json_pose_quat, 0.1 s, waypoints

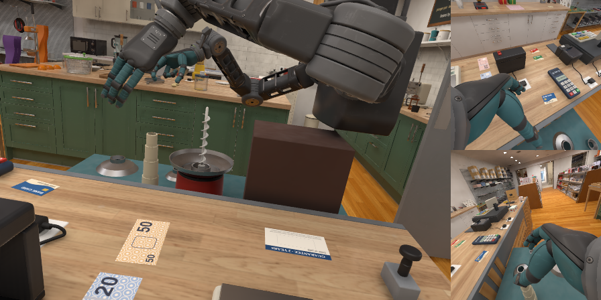R 578 -20 415, 11 69 -72, 99 -16 0, 67, tips 15 7 124, 24 88 126, 6 89 125, -10 40 66. L 561 343 435, 46 -40 -80, -20 -92 34, 96, tips 15 12 123, 21 -106 124, 4 -106 125, -13 -107 122. Base. Camera 301 950 523, 5 -95 -32, -99 -10 12
{"right": {"position": [0.578, -0.020, 0.415], "rotation": [0.244, -0.704, -0.602, -0.287], "gripper": 0.067, "thumb": [0.015, 0.007, 0.124], "index": [0.024, 0.088, 0.126], "middle": [0.006, 0.089, 0.125], "ring": [-0.010, 0.040, 0.066]}, "left": {"position": [0.561, 0.343, 0.435], "rotation": [0.196, 0.946, -0.052, 0.253], "gripper": 0.096, "thumb": [0.015, 0.012, 0.123], "index": [0.021, -0.106, 0.124], "middle": [0.004, -0.106, 0.125], "ring": [-0.013, -0.107, 0.122]}, "base": [0.000, 0.000, 0.000]}

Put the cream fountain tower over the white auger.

{"right": {"position": [0.596, -0.028, 0.391], "rotation": [0.261, -0.671, -0.634, -0.282], "gripper": 0.065, "thumb": [0.015, 0.007, 0.125], "index": [0.024, 0.087, 0.126], "middle": [0.006, 0.087, 0.125]}, "left": {"position": [0.561, 0.343, 0.436]}, "base": [0.000, 0.000, -0.001]}
